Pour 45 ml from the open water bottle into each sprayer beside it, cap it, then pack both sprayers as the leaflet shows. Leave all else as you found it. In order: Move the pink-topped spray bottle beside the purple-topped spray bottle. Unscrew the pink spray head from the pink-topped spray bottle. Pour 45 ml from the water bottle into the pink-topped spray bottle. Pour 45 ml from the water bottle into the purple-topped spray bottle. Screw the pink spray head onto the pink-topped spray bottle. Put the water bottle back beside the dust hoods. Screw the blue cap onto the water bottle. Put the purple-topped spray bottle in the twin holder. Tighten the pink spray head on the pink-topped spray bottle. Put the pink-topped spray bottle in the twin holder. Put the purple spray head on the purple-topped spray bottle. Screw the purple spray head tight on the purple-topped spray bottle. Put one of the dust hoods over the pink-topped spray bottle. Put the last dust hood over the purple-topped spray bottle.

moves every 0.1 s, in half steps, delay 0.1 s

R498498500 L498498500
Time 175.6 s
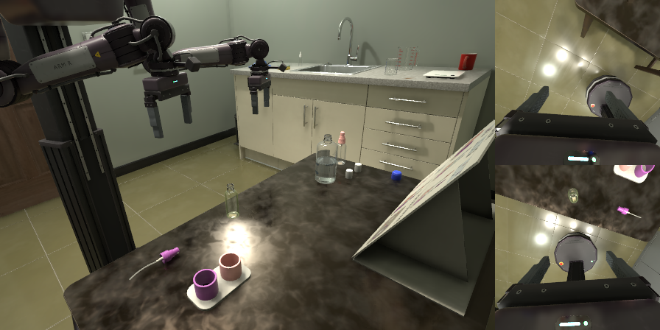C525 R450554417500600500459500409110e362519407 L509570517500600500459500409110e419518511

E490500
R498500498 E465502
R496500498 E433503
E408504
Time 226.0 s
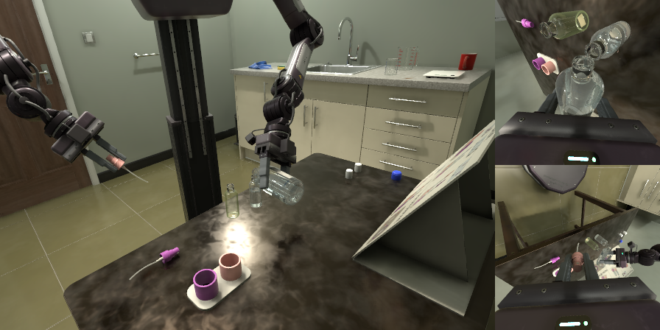C525 R418569400569572505552446566022e340452419 L509589393486573433566557548063e549507504

hold
hold
hold
L501496502498500499500
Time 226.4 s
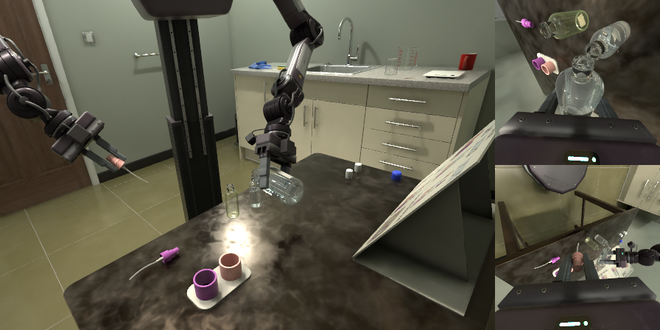C525 R419569400569572505552446566022e340452419 L509589393486573433566557548063e549507504

hold
hold
hold
hold
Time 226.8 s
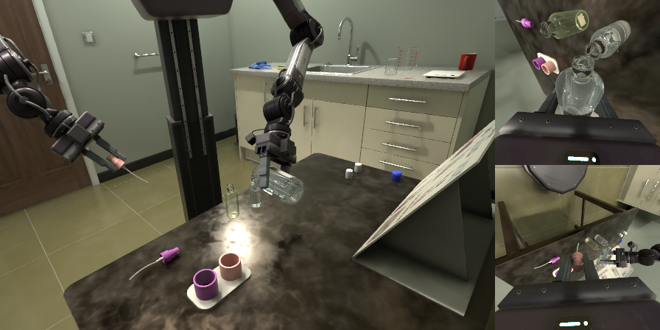C525 R419569400569572505552446566022e340452419 L509589393486572432566557548063e549507504

L499498502
L499502502503500503500
L499508504510500507500
L501512504516500511500
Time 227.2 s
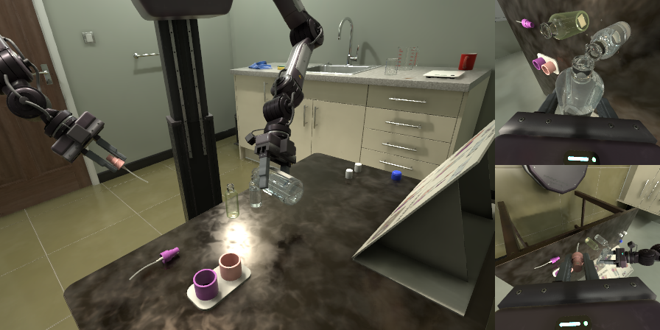C525 R418569400569572505552446566022e340452419 L509590393485574434565557549063e549507503

L501516504519500514500
L501514504517500513500
L498508506512500510500
L499502504507500504500
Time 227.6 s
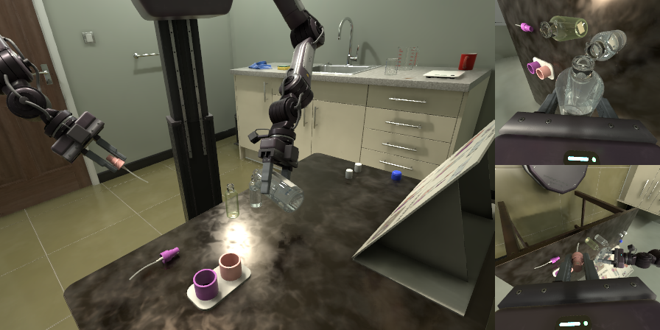C525 R419569400569572505552446566022e340452419 L509593394478580444560556557063e548507499

hold
hold
hold
hold
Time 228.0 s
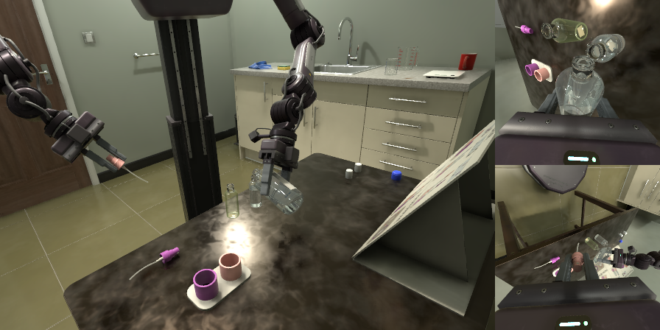C525 R418569400569572505552446566022e340452419 L509593394477581446559556558063e548507499

hold
hold
hold
hold
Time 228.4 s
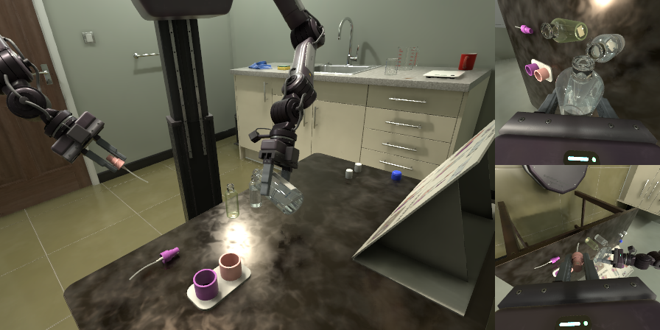C525 R418569400569572505552446566022e340452419 L509594394477581446559556558063e548507499

hold
hold
hold
hold
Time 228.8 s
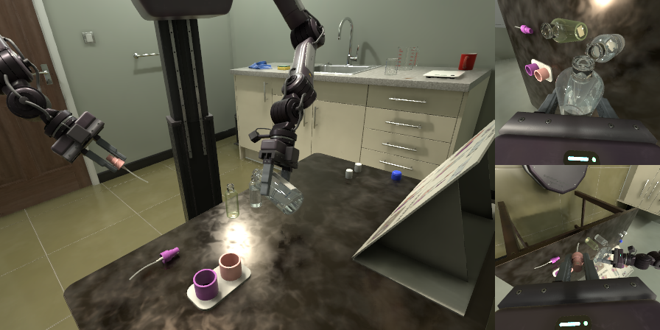C525 R418569400569572505552446566022e340452419 L509594394477581446559556558063e548507499

hold
hold
hold
L501496502
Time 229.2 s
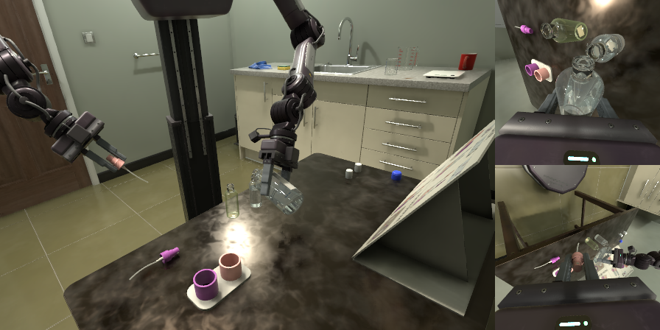C525 R419569400569572505552446566022e340452419 L509594394477581446559556558063e548507499

L499494502
L494490498
L487490494498500501500
L477490487
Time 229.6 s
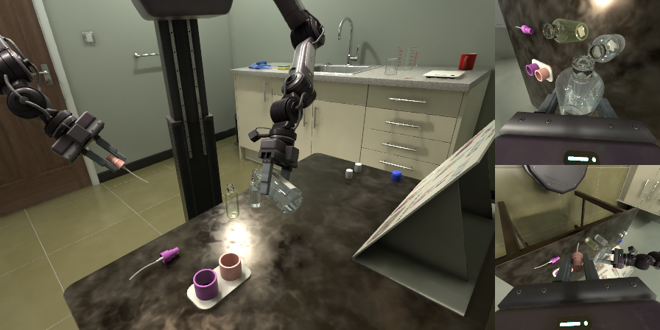C525 R419569400569572505552446566022e340452419 L508592393477581445559556558063e548508498

L468494480
L465496477
L465496477
L465496477
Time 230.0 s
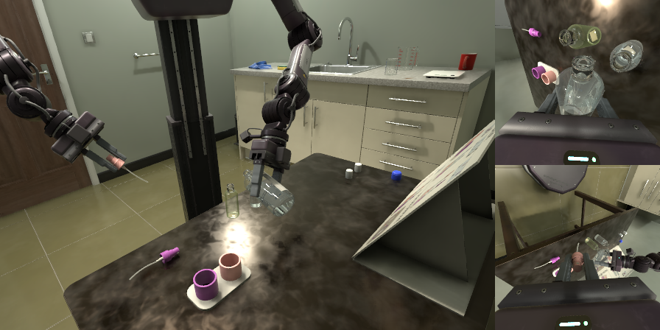C525 R418569400569572505552446566022e340452419 L501592388477580445559557558063e544510494

L466500480
L474504484
L483504489
L491502495
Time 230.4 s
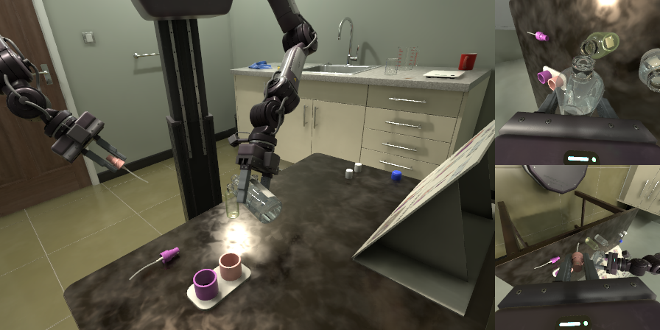C525 R418569400569572505552446566022e340452419 L494593384477580445559557558063e540511489

L496502501
hold
hold
hold
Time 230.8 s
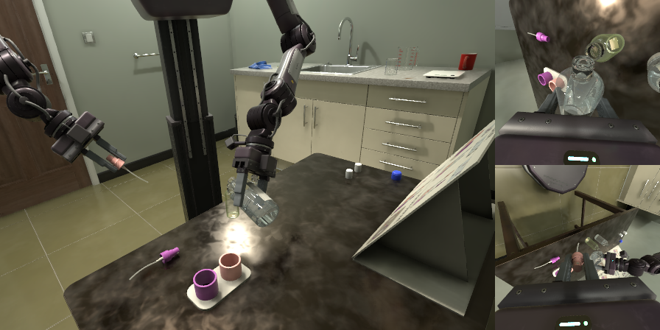C525 R419569400569572505552446566022e340452419 L493593383477580445559557557063e539511488

hold
hold
hold
L501498502
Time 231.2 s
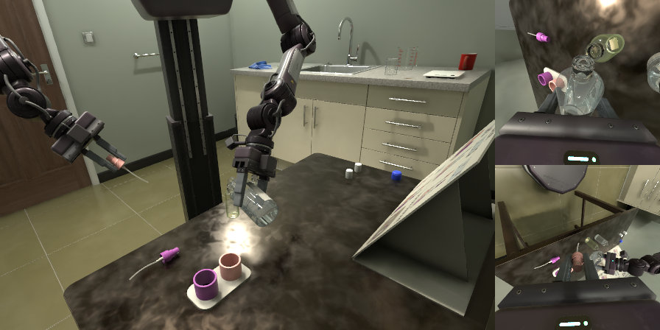C525 R418569400569572505552446566022e340452419 L493593383477580445559557557063e539511488

hold
hold
L502496501497500497500
L502494499493500494500
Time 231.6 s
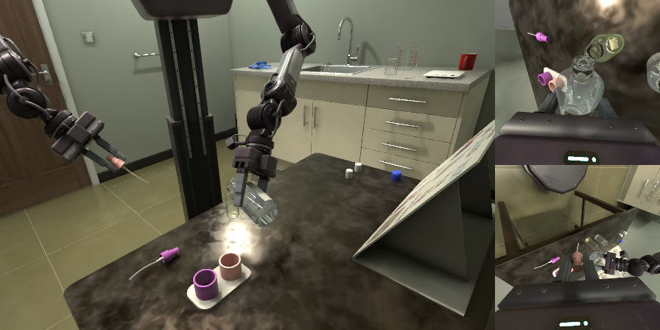C525 R419569400569572505552446566022e340452419 L493593383477580445559557557063e539511488

L502492501492500493500
L502490501492500493500
L501490502492500493500
L502488501490500493500
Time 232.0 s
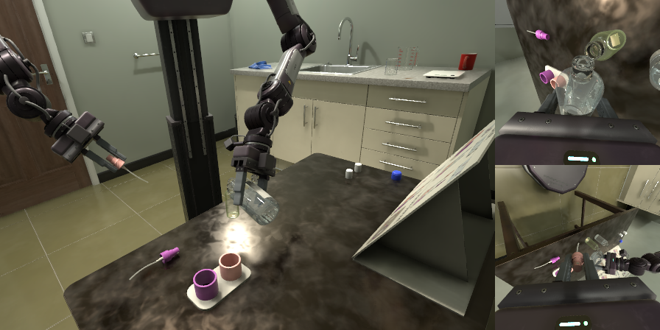C525 R418569400569572505552446566022e340452419 L494592382481578440562557554063e540511490

L502488501490500493500
L501490502491500495500
L501492502493500496500
L501492502493500496500
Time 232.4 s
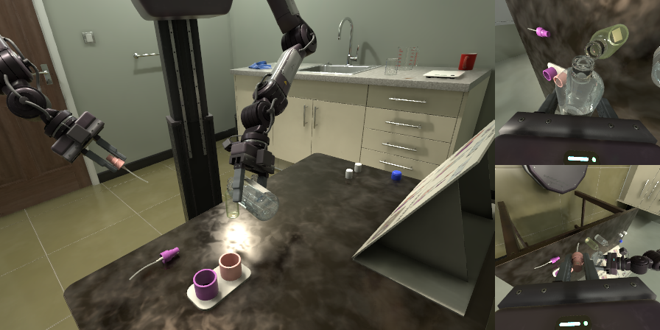C525 R418569400569572505552446566022e340452419 L494590382485575435565557550063e540511491

L499494502495500496500
L499494502497500497500
L501496502496500499500
L501498502
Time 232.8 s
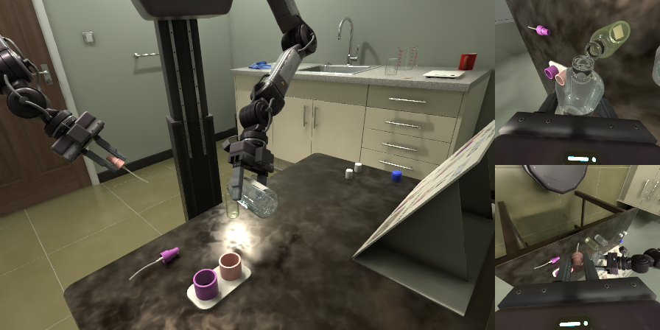C525 R418569400569572505552446566022e340452419 L494589382486573433566557548063e540511492

L501498502
hold
hold
hold
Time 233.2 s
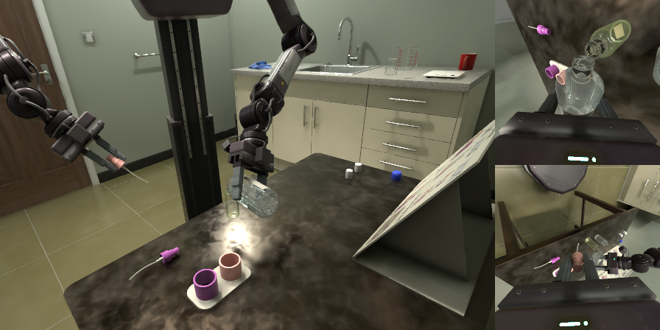C525 R419569400569572505552446566022e340452419 L494589382486572432566558548063e540511492

hold
hold
hold
hold
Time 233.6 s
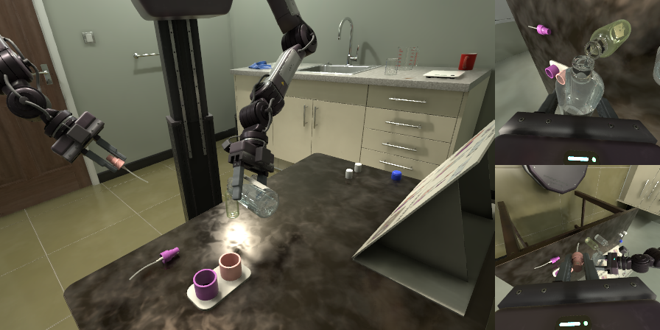C525 R419569400569572505552446566022e340452419 L494589382486572432566558548063e540511492

L499496502499500498500
hold
hold
hold
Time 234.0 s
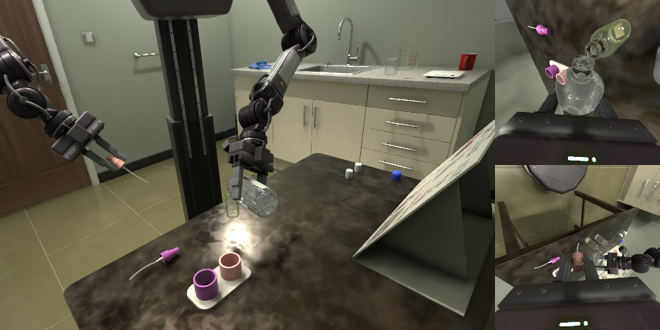C525 R419569400569572505552446566022e340452419 L494589382487572432567557548063e540511492

hold
hold
hold
hold
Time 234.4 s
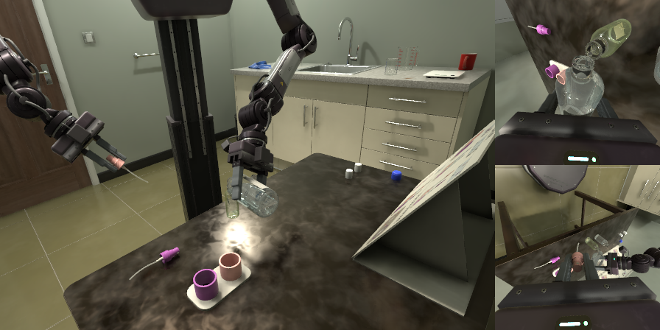C525 R419569400569572505552446566022e340452419 L494589382487572432567557548063e540511492

hold
hold
hold
hold
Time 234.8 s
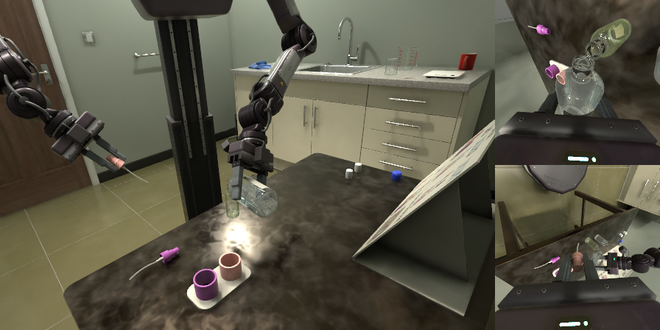C525 R418569400569572505552446566022e340452419 L494589382487572432567557548063e540511492

L501496504498500499500
hold
hold
hold
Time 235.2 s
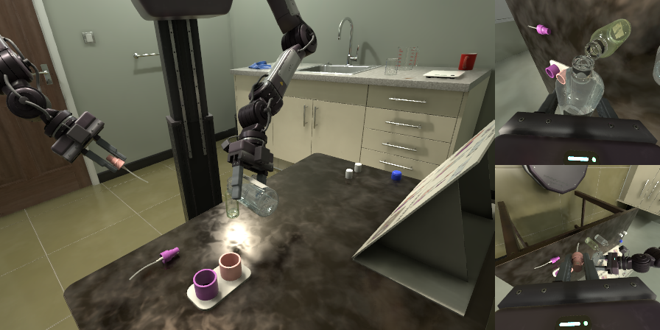C525 R419569400569572505552446566022e340452419 L494589382487572431567557547063e540511492

hold
hold
hold
hold
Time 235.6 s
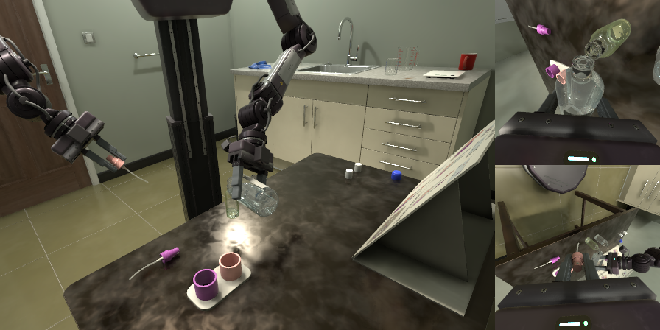C525 R418569400569572505552446566022e340452419 L494589382487572431567557547063e540511492

hold
L499496502498500499500
hold
hold
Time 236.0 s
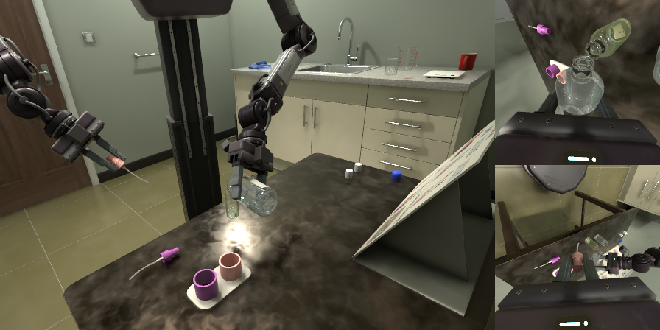C525 R419569400569572505552446566022e340452419 L493589382487571431567557547063e540511492

hold
hold
hold
hold
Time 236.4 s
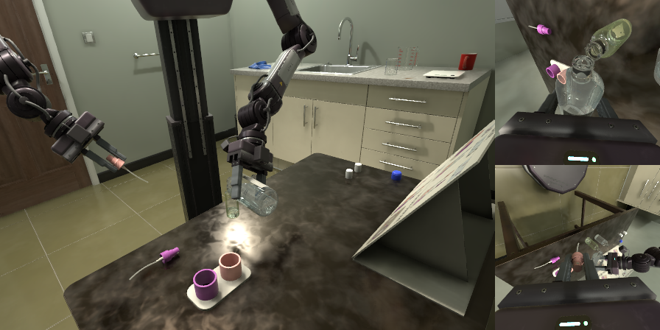C525 R419569400569572505552446566022e340452419 L493589382488571431567557547063e540511492

L504498501498500499500
hold
hold
L501496502
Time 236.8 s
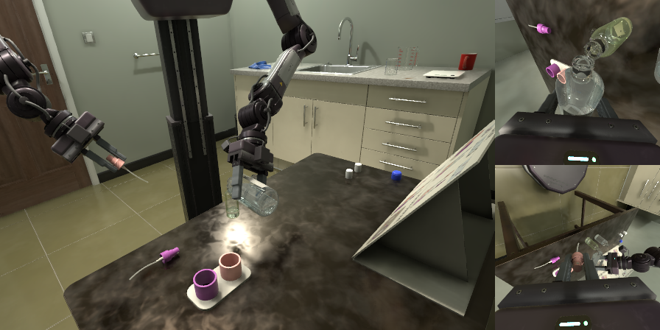C525 R419569400569572505552446566022e340452419 L494589382488571430567557546063e540511492

hold
hold
L501498502498500499500
hold
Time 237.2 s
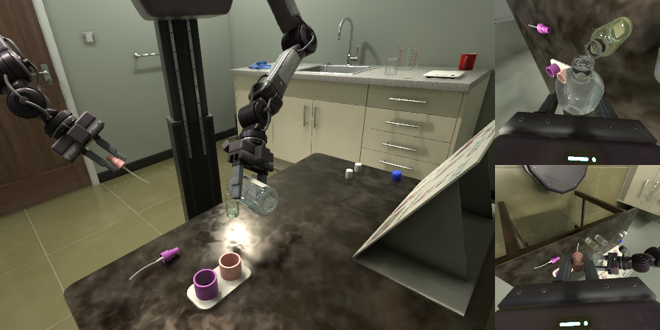C525 R419569400569572505552446566022e340452419 L494588382488571430568557546063e540511492

L499498504
hold
hold
hold
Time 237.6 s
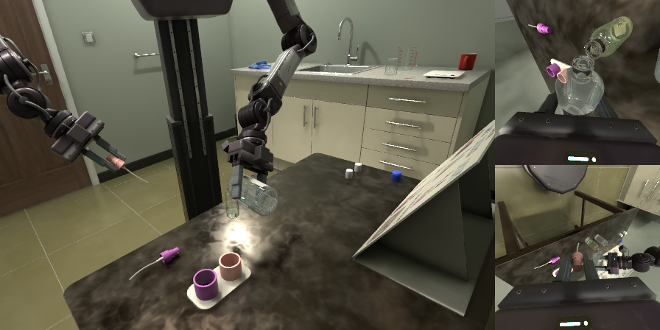C525 R419569400569572505552446566022e340452419 L494588382488570430568557546063e540511492

hold
hold
L501496502499500498500
hold
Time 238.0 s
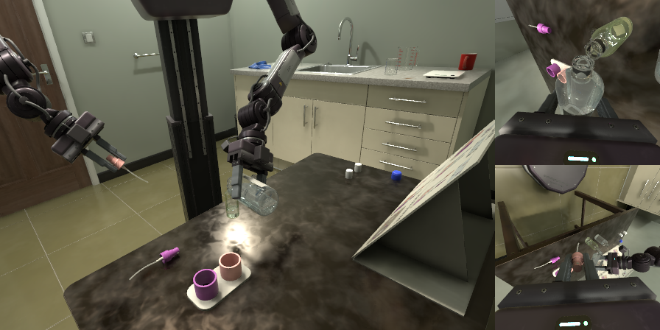C525 R419569400569572505552446566022e340452419 L494588382488570430568557546063e540511492

hold
hold
hold
hold
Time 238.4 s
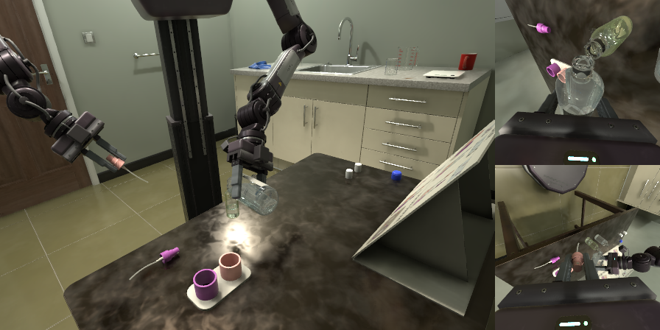C525 R418569400569572505552446566022e340452419 L494588382489570430568557546063e540511492

hold
hold
hold
hold
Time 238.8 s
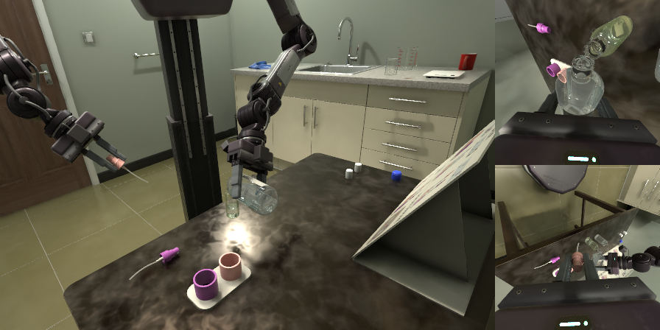C525 R419569400569572505552446566022e340452419 L494588382489570430568557546063e540511492

hold
L501496502498500499500
hold
L499498504
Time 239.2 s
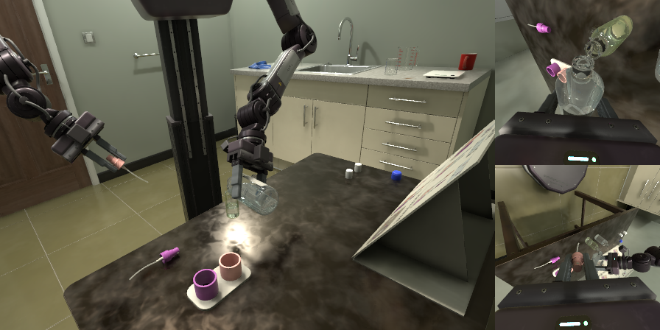C525 R419569400569572505552446566022e340452419 L494588382489570429568557546063e540511492

hold
hold
hold
hold
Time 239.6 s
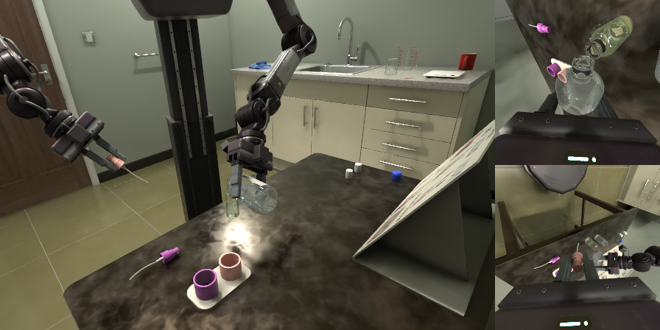C525 R418569400569572505552446566022e340452419 L494588382489570429568557546063e540511493

hold
hold
L501496502498500499500
hold
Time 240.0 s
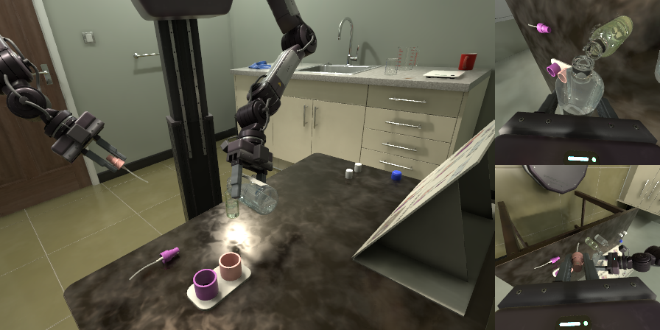C525 R419569400569572505552446566022e340452419 L494588382489570429569557545063e540511493

hold
hold
hold
hold
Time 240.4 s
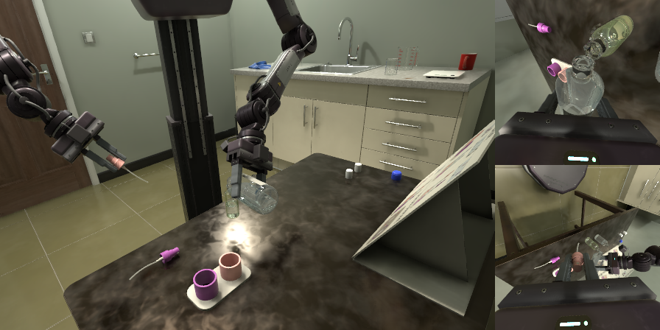C525 R419569400569572505552446566022e340452419 L494588382489569429569557545063e540511493

hold
hold
L501498502498500499500
hold
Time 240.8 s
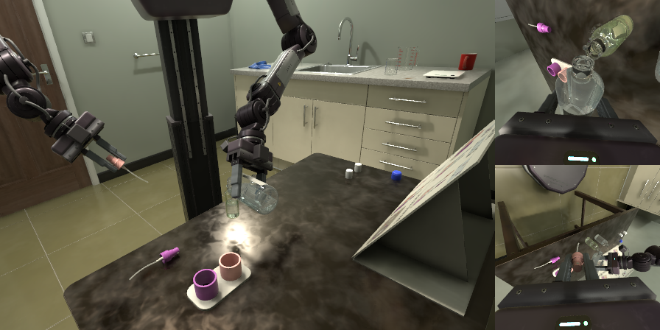C525 R419569400569572505552446566022e340452419 L494588382489569429569557545063e540511493

hold
L499496502
hold
hold
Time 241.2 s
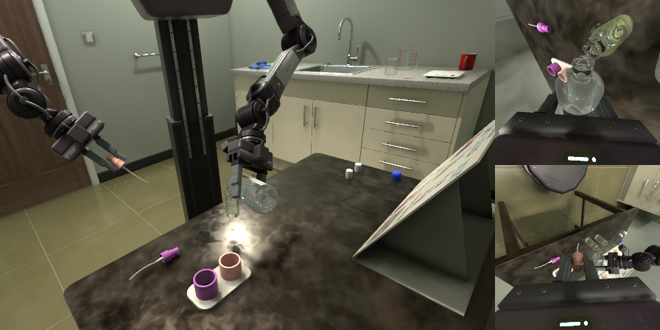C525 R419569400569572505552446566022e340452419 L494588382489569428569557545063e540511493

hold
hold
hold
L503498503498500499500
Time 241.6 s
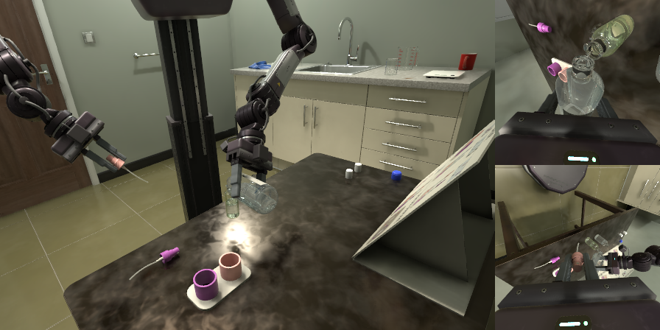C525 R418569400569572505552446566022e340452419 L493588382489569428569557545063e540511493

hold
L501498504
hold
hold
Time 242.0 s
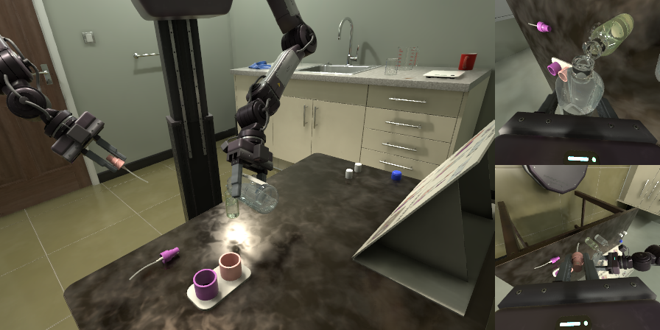C525 R419569400569572505552446566022e340452419 L494587382490569428569557544063e540511493

hold
hold
hold
L501498502498500499500
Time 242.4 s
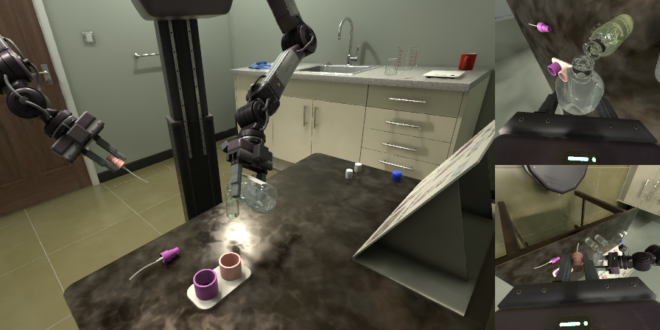C525 R418569400569572505552446566022e340452419 L494587382490569428569557544063e540511493

hold
hold
L501496502
hold
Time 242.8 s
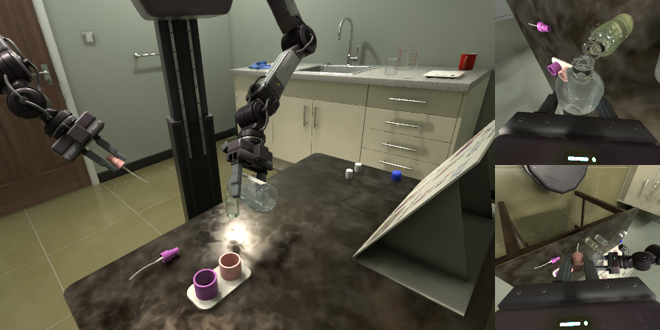C525 R419569400569572505552446566022e340452419 L494587382490568428569557544063e540511493

hold
hold
hold
L499498502
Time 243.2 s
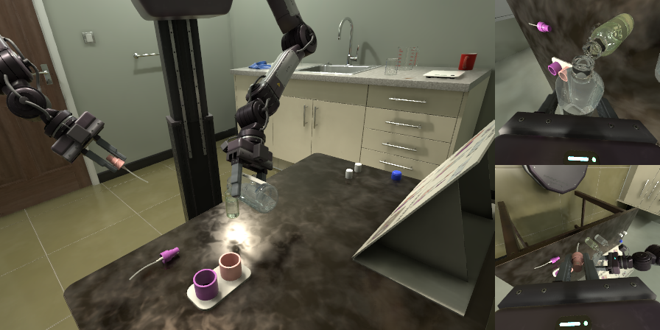C525 R419569400569572505552446566022e340452419 L494587382490568427569557544063e540511493

L499498502499500498500
hold
L501496502
hold
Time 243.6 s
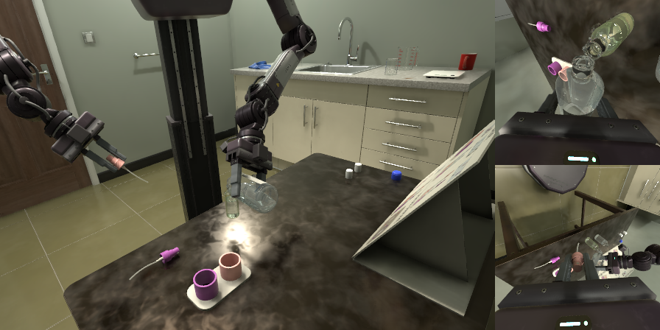C525 R418569400569572505552446566022e340452419 L494587382491568427570557544063e540511493

hold
hold
hold
hold
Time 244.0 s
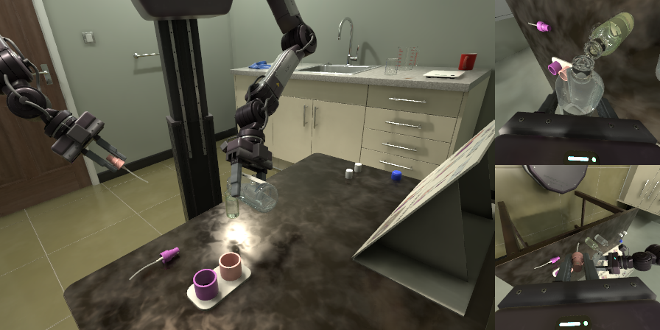C525 R419569400569572505552446566022e340452419 L494587382491568427570557544063e540511493

hold
hold
L499502502503500503500
L499508502508500507500
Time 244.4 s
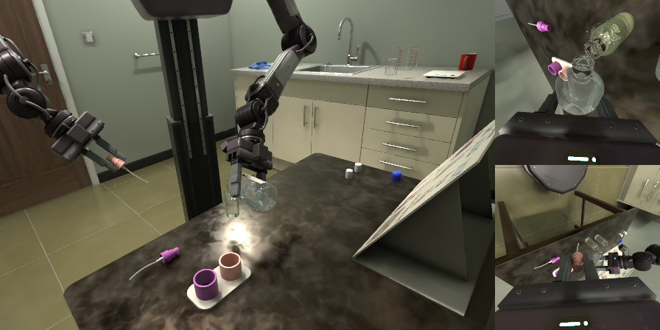C525 R418569400569572505552446566022e340452419 L494587382490568427570557544063e540511493

L501512502515500513500
L501516504519500514500
L501514504517500513500
L499508504512500510500
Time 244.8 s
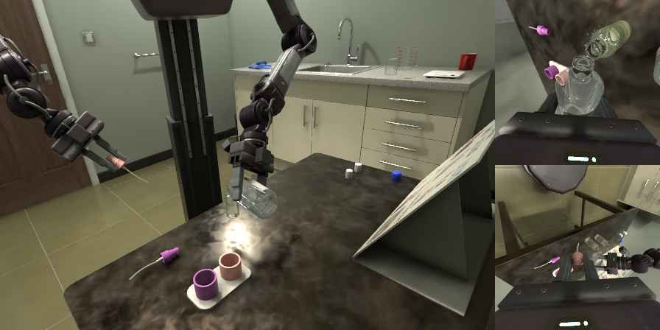C525 R419569400569572505552446566022e340452419 L493591382484575436565557551063e540511491

L501502504507500504500
L501500502
hold
hold
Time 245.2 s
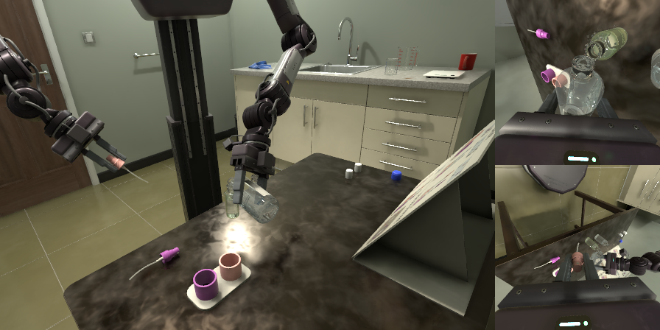C525 R419569400569572505552446566022e340452419 L493592382482577439563557553063e540511490

hold
hold
hold
hold
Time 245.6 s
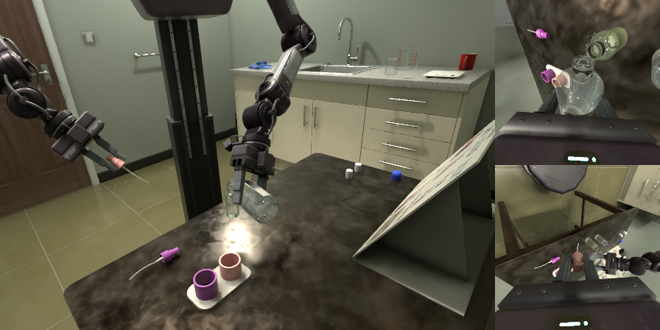C525 R418569400569572505552446566022e340452419 L493592382482577439563557553063e540511490

hold
hold
hold
hold
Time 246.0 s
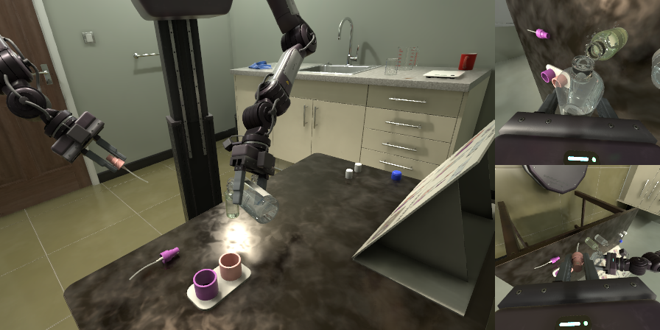C525 R418569400569572505552446566022e340452419 L493592382482577439563557553063e540511490

hold
hold
hold
hold
